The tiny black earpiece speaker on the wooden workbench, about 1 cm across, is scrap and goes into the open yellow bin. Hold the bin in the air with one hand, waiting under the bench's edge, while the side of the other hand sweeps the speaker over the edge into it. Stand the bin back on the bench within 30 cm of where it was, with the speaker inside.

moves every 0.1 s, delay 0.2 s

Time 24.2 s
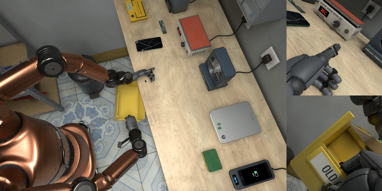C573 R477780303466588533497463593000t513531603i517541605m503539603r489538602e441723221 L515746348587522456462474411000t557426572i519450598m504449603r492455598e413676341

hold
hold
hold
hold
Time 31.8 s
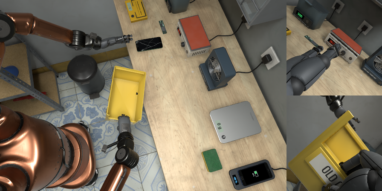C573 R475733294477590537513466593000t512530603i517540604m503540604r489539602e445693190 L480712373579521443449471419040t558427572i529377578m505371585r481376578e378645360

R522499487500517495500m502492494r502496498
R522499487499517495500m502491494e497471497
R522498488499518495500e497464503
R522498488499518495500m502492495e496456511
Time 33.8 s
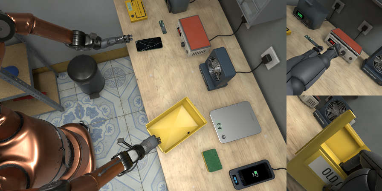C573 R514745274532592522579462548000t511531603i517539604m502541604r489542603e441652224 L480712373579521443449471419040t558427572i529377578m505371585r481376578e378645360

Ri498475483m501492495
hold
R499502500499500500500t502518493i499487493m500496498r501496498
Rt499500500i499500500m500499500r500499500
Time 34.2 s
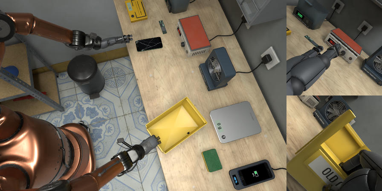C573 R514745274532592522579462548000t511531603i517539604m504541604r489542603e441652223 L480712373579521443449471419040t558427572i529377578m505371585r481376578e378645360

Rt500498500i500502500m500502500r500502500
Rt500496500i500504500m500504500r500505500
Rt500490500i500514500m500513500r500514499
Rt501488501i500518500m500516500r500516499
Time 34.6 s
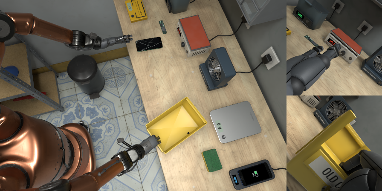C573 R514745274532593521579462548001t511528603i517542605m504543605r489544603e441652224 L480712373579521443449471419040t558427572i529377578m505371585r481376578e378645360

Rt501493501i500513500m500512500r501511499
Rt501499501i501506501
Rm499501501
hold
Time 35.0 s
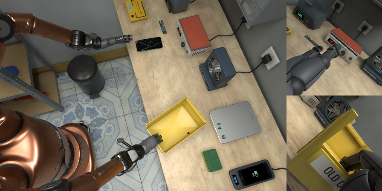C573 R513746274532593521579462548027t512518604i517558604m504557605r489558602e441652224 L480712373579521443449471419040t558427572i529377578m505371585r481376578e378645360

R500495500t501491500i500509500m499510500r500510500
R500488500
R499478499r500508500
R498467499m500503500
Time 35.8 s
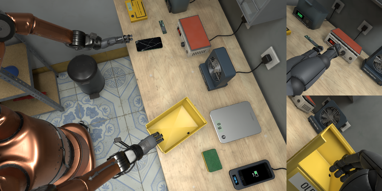C573 R511731273532593521579462548051t513508604i518571606m503572605r490572602e436643221 L480712373579521443449471419040t558427572i529377578m505371585r481376578e378645360

R469481487t500494499i500506499
R477487490
R487492494
hold
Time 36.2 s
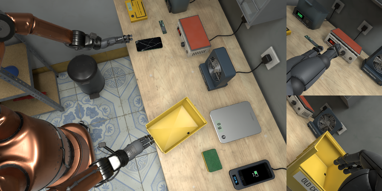C573 R497721268532592521579462548081t513490603i518589604m503590605r490590602e425630216 L480712373579521443449471419040t558427572i529377578m505371585r481376578e378645360

R499499500
hold
hold
hold
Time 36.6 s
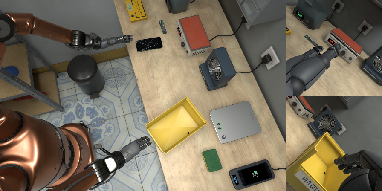C573 R495720267532593521579462548081t513489603i518589604m503590605r490590602e422627214 L480712373579521443449471419040t558427572i529377578m505371585r481376578e378645360

hold
R500500500
hold
hold
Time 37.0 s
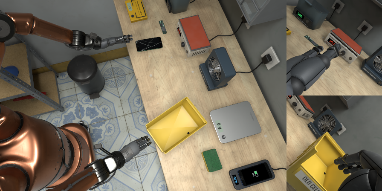C573 R495720267532593521579462548081t513489603i518589604m503590605r490590602e422627214 L480712373579521443449471419040t558427572i529377578m505371585r481376578e378645360

hold
hold
hold
hold
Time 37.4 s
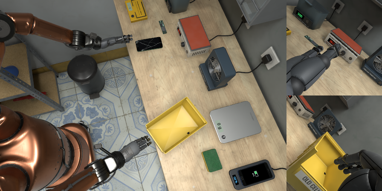C573 R495720267532593521579462548081t513489603i518589604m503590605r490590602e423628214 L480712373579521443449471419040t558427572i529377578m505371585r481376578e378645360

hold
hold
hold
hold
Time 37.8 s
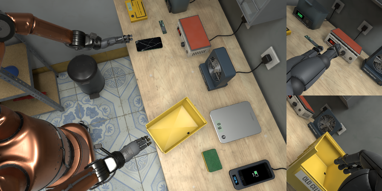C573 R495720267532593521579462548081t513489603i518589604m503590605r490590602e423628214 L480712373579521443449471419040t558427572i529377578m505371585r481376578e378645360

hold
hold
hold
hold
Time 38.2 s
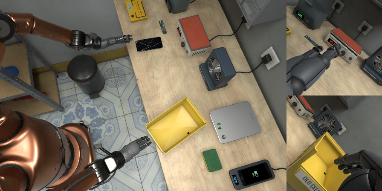C573 R495720267532593521579462548081t513489603i518589604m503590605r490590602e423628214 L480712373579521443449471419040t558427572i529377578m505371585r481376578e378645360

hold
hold
hold
hold
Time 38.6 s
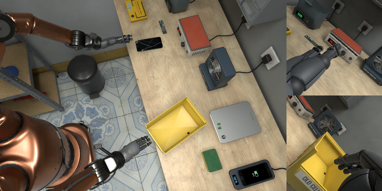C573 R495720267532593521579462548081t513489603i518589604m503590605r490590602e423628214 L480712373579521443449471419040t558427572i529377578m505371585r481376578e378645360

done
